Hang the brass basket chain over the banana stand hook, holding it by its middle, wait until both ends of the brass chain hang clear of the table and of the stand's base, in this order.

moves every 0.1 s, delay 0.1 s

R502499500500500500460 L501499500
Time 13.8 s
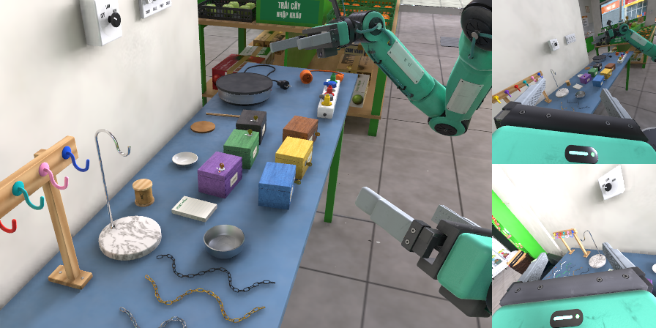C530 R517571494412507452457532585110e635627533 L542570348457509590584542535110e640620305

R501501499501500499460
R500504498503500498460
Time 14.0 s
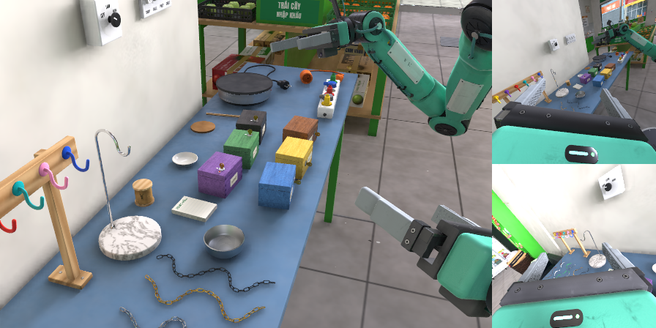C530 R517571494412508452457532585098e635627533 L542570348457509590584542535110e640620305

R500509495506500495460
R499515493509500492467
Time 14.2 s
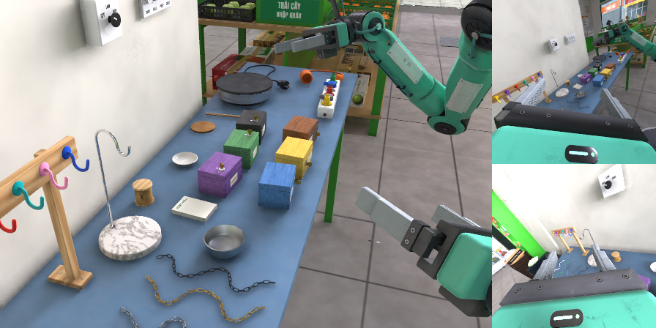C530 R517573493413511453458530585059e635627533 L541570348457509590584542535110e640620305

R498519490512500490500 L502499500
R497522487513501488500
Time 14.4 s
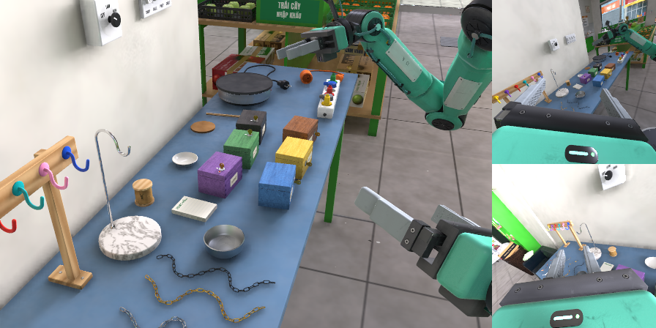C530 R516578491414523455460525588036e632623538 L542570348457509590584542535110e640620305

R494524484513501487500
R492525480513502487500
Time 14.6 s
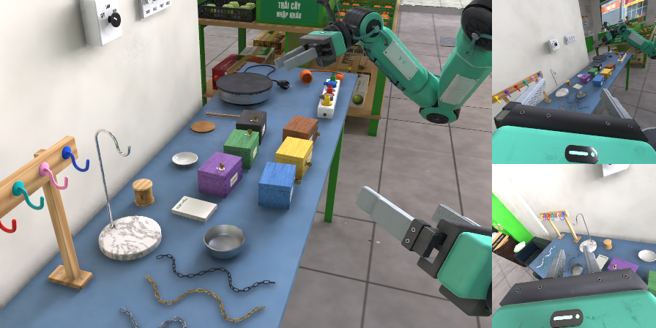C530 R515582489416532457462521590036e630622540 L542570348457509590584542535110e640620305

R489527474513503487500
R486528467512504488500
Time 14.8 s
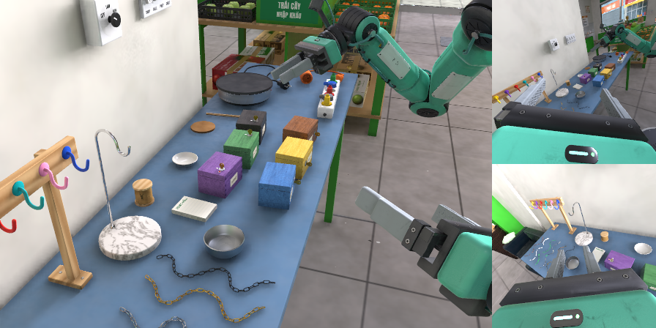C530 R513587484419544462465515593036e623619544 L542570348457509590584542535110e640620305

R483528463511504489500e436482510
R481526461509505490500
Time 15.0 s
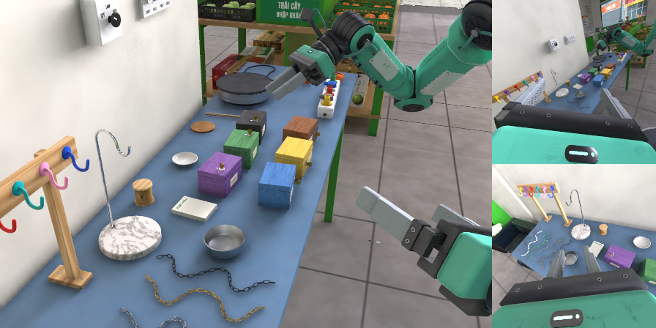C530 R509594476422554469469510595036e612616546 L542570348457509590584542535110e640620305

R481526460506506492500
R481526459505506494500
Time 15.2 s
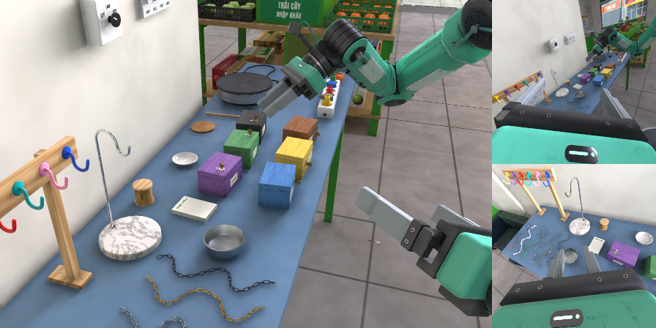C530 R505600468424561476474505596036e597613547 L541570348457509590584542535110e640620305

R482526459503506494500
R482526459502506495500
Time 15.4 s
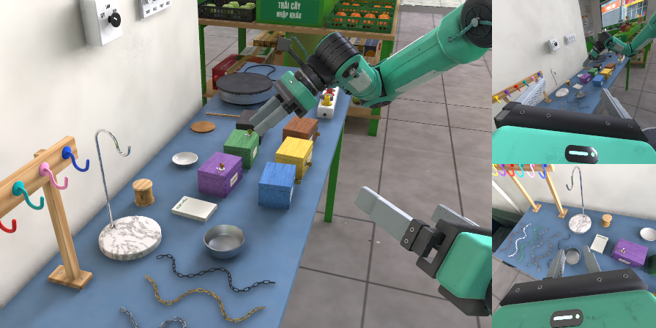C530 R500606459426565482479503598036e585612542 L541570348457509590584542535110e640620305

R482527459502505496500e465515459
R483527459501505497500e456486480
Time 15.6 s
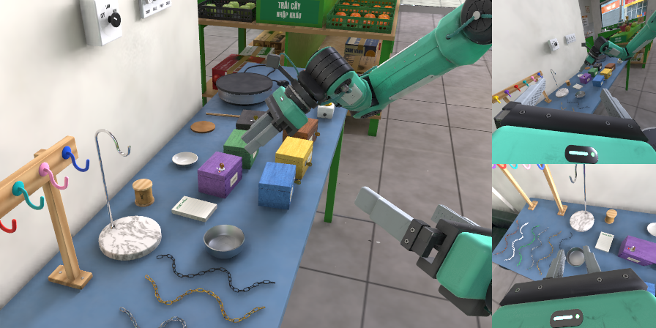C530 R496612450428568487484502599036e576616534 L542570348457509590584542535110e640620305

R485528462501505498500e446459496
R486530468501506499500e446453495
